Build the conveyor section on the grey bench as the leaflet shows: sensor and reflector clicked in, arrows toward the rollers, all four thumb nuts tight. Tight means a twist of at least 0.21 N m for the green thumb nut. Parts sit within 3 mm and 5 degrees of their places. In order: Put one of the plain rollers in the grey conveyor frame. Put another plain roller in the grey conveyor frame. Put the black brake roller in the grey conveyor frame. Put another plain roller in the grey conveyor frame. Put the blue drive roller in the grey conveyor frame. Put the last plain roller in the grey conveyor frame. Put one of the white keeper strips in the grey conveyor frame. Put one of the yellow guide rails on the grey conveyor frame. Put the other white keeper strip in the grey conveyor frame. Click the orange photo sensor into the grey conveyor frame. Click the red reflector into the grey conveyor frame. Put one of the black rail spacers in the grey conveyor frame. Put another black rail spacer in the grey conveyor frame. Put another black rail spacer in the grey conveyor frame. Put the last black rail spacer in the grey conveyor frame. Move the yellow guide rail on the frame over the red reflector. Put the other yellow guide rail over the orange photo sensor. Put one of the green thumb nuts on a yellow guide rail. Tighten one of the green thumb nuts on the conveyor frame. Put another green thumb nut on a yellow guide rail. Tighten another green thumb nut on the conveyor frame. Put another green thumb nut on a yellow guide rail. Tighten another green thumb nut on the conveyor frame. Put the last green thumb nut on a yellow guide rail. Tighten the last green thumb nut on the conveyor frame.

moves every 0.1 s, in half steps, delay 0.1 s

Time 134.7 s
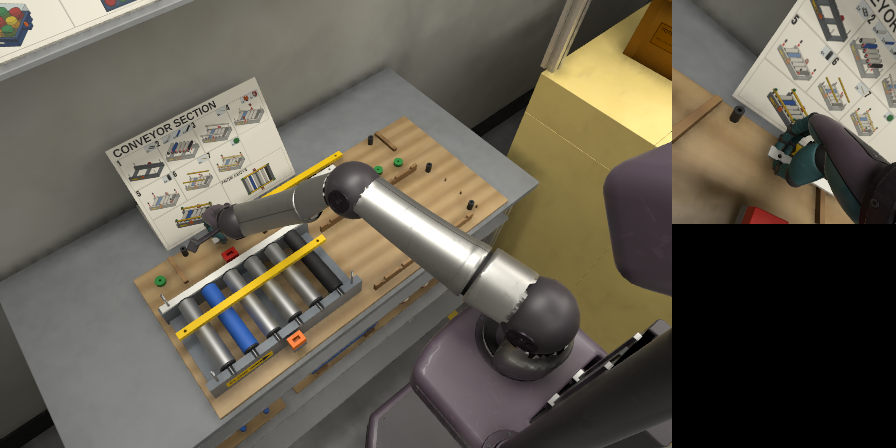C556 R421774423496600505437494578013t515532624i524560626m506560625r491540562l479539556e507667379

Rl500500498
Rm500494498r499500497l500500498
hold
Rr500501498l500501498
R505498498
R509498489
R516498479t502516495r499501499l500501499
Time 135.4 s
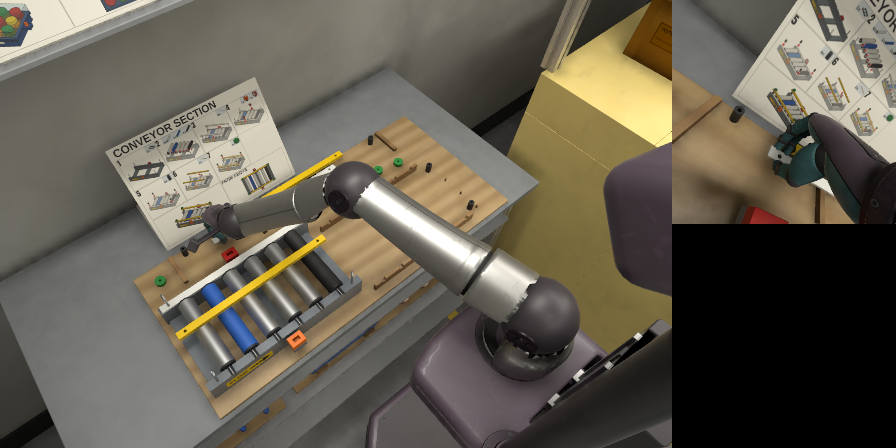C556 R421774423496600505438494578013t515532624i524559626m506560625r490541558l479541552e507667379

R519498469498500499500
R519498469
R514498478r500501499
Rt502513497i498494498m500495498
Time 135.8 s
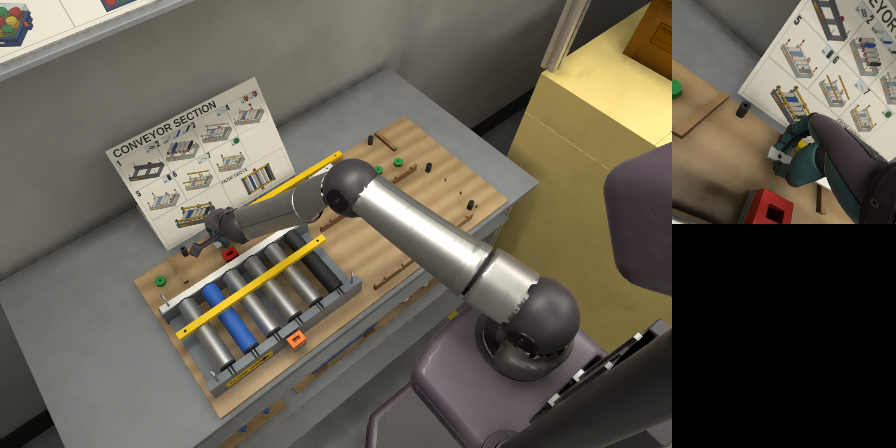C556 R423774419496600504438494578013t515532624i524559626m506560625r490542557l478542551e506663377

R507496494t501504499i499498499m500498499
R505494498t500499500i500501500m500501500r500499500
R504490500t500497500i501503500m500503500
R504484500t500497500i500504500m500504500
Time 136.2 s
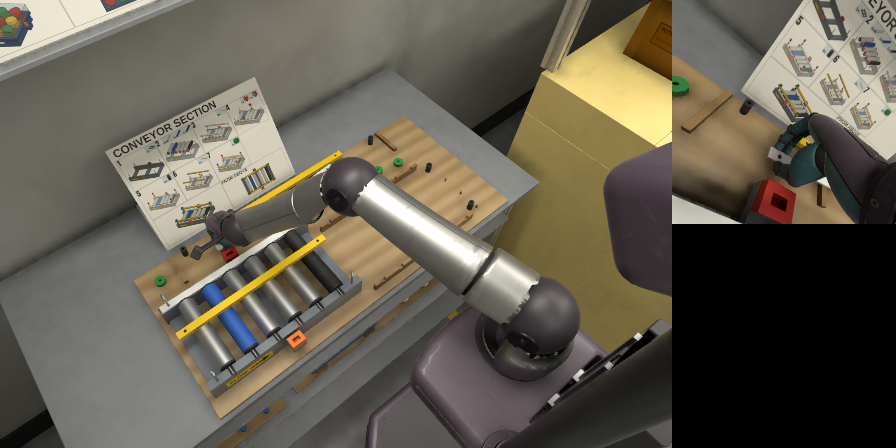C556 R423774418497600504437495578015t514530624i524560626m507561625r490542556l478542551e506662376

R509470504i500503500
R517454510t501500500i500504500r500500503l500499501
R539448529i500503500r500499503l500498505e522446510
R564450547t501500500m500501500r500499507l500499504e530440516
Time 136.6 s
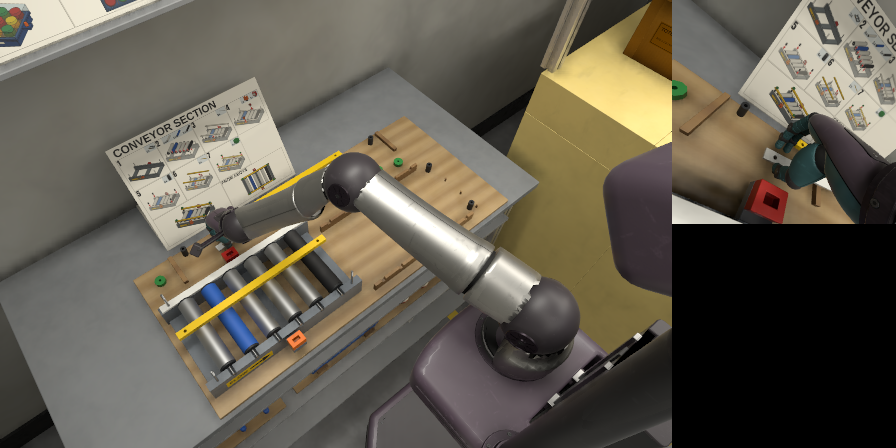C556 R424770419496600504438495578022t514528624i524564626m507565625r490541557l478541551e507658377

R589464565i499501500e539444525
R603478578r500500504l501500502e546456534
R613492585r500500502l500500502e545468536
R615500586r500500502e548478540
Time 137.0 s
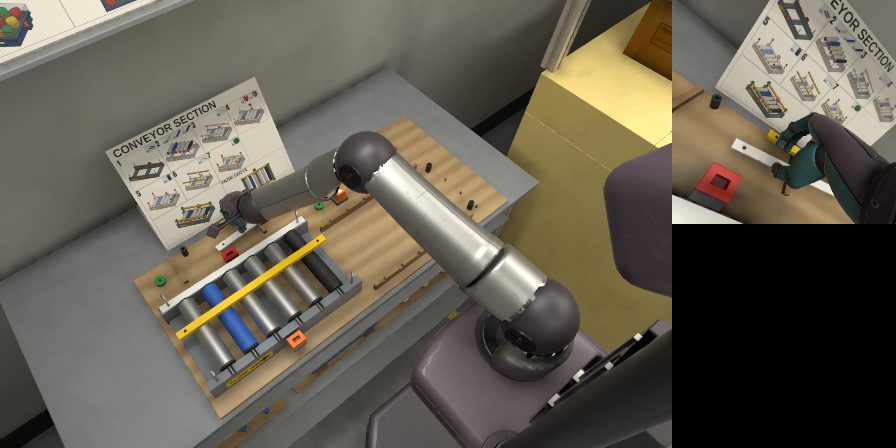C556 R436764428496600504437494578023t515528624i524566626m507566625r490540564l478540556e513649380

R612508582r500500502l500500502e552490546
R604514576
R583522560
R559526540
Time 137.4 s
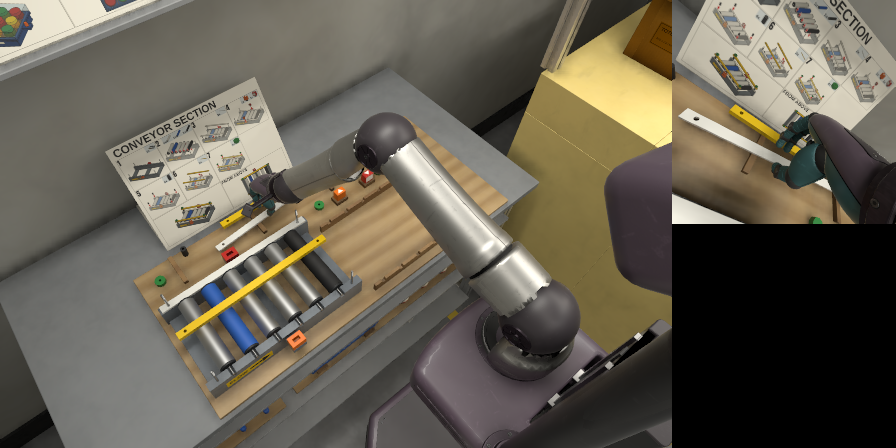C556 R452764441496600504438494578023t515528624i523566626m507566625r490540566l478540558e521646387

R533520519l501499501
hold
hold
hold
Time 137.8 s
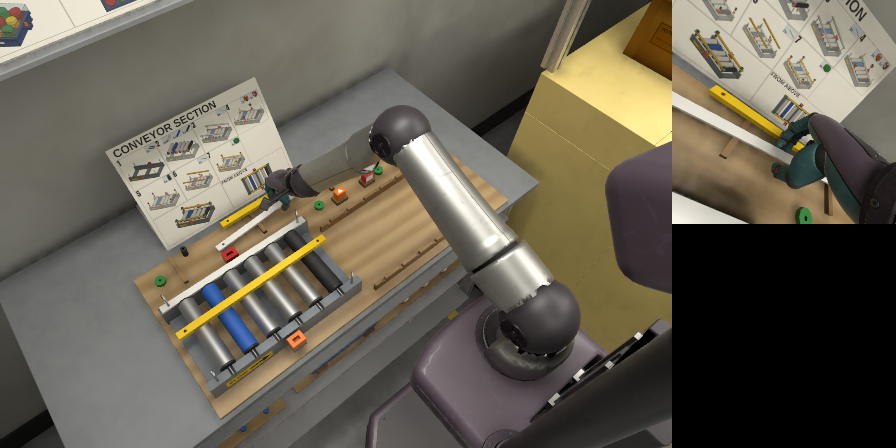C556 R460768447497600504438495578023t515528624i523566626m507566625r490540566l479539559e526649392

hold
R503500499
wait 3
R503480499
R503462497
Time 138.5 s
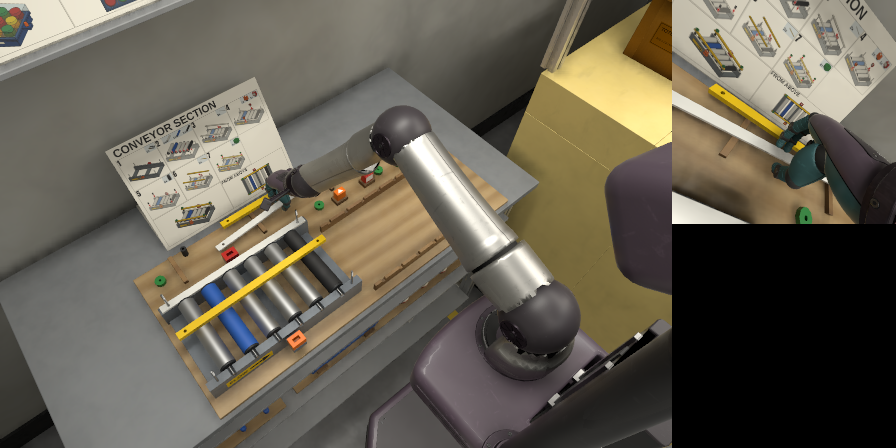C556 R460768447497600504438495578023t515528624i523566626m507566625r490540566l479539559e526649393

R495454491
R485458484500498500500
R462470467500496500500
R439482450500494500500e453494454
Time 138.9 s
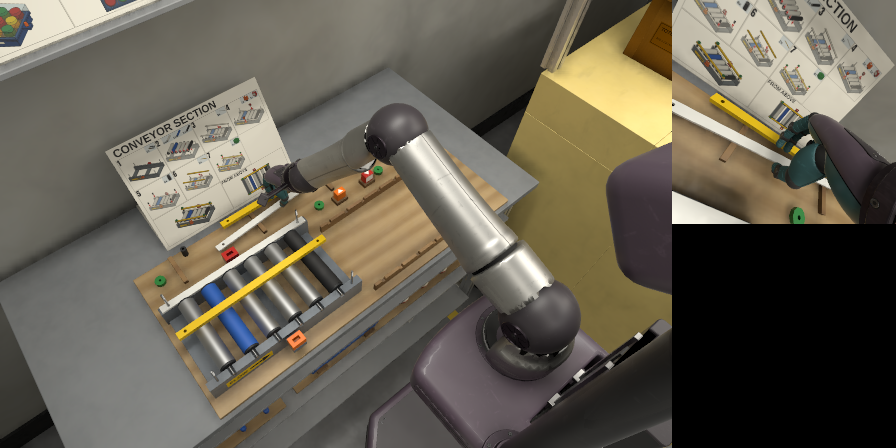C556 R458762445496600504437495578023t515528624i523566626m507566625r490540566l479539559e524644388

R419494432502494501500e460510468
R406504422502494501500
R401512417500494500500
R401518417500494500500
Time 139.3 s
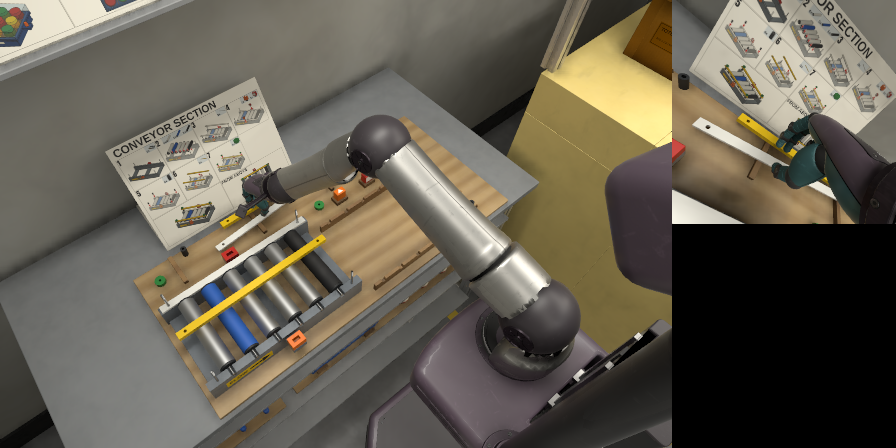C556 R445761435496600504435494575023t515528624i523566626m507566625r490540566l479539559e517644382

R411522426500494500500
R425528437500494500500
R451532458
R474532475
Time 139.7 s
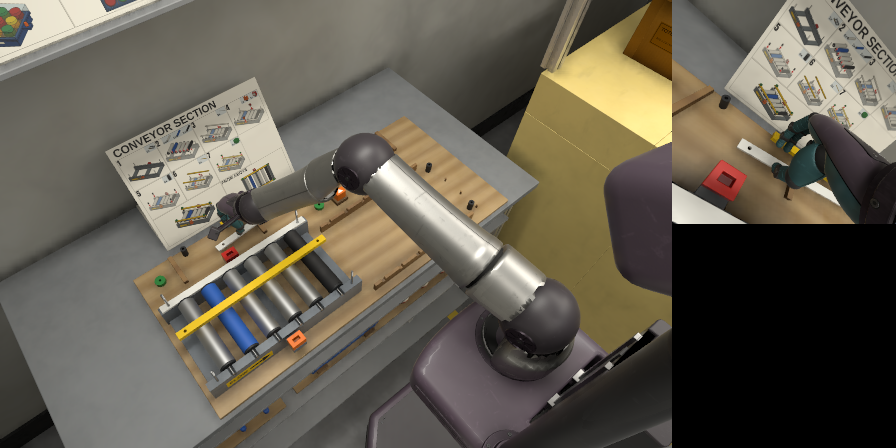C556 R431765424496600504432495573023t515528624i523566626m507566625r490540566l479539559e511651379

R492524490
hold
hold
hold
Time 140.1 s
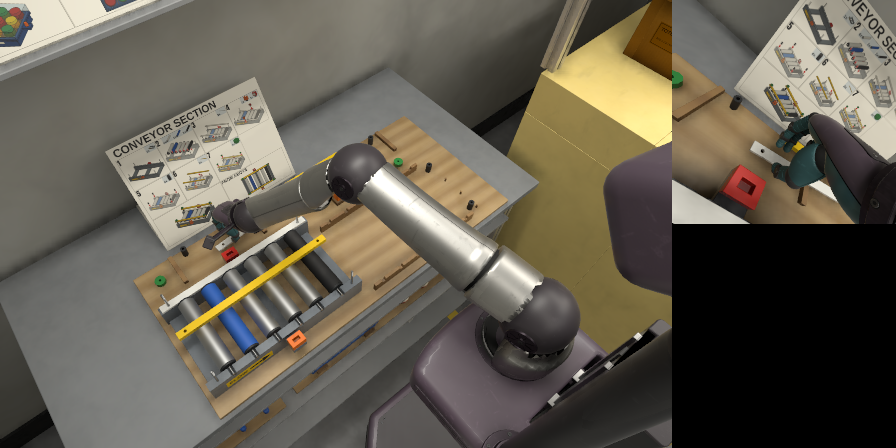C556 R428769422496600504432495573023t515528624i523566626m507566625r490540566l479539559e509655378

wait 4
R503510497501498503500
R503520497
R503526497
R503524497
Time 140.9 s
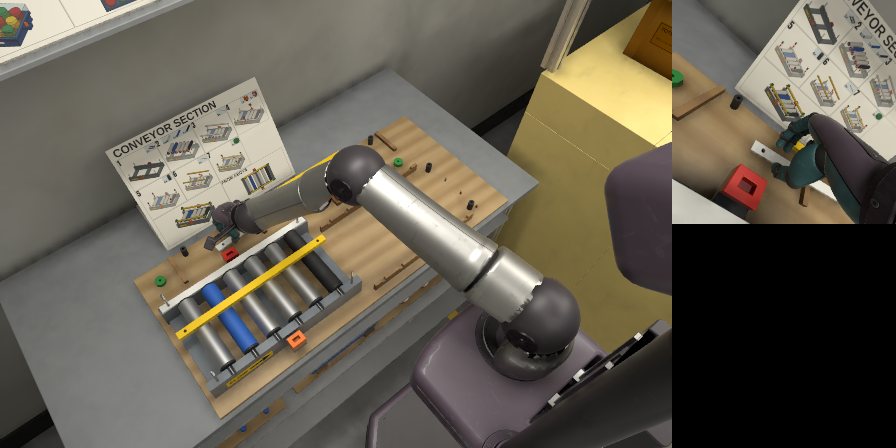C556 R428770422496600504431494572023t515528624i523566626m507566625r490540566l479539559e508656377

R503516499500500500500
hold
hold
Rt500505500i500494500m500495500
